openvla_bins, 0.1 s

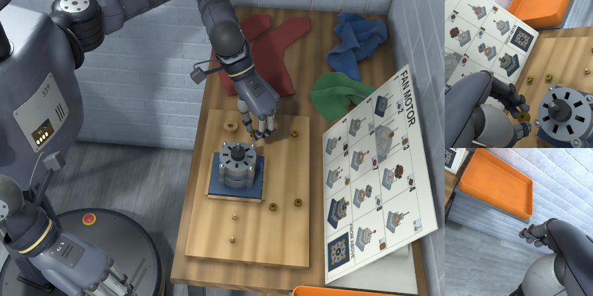R -196 213 822, 0 63 78, 92 30 -24, 96, tips 15 -12 123, 21 106 124, 4 106 125, -13 107 122, -28 104 102. L 72 -39 1189, 0 63 78, -70 -55 45, 10, tips 15 -35 124, 24 -60 126, 6 -59 125, -10 -42 56, -22 -42 51. Camera 1049, 0 -63 -78

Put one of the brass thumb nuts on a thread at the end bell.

128 128 128 128 128 128 255 128 128 128 128 128 128 128 128 128 128 128 128 128 128 128 128 130 131 128 128 128 0 128 128 128 128 128 128 128 128 128 128 128 128 128 128 128
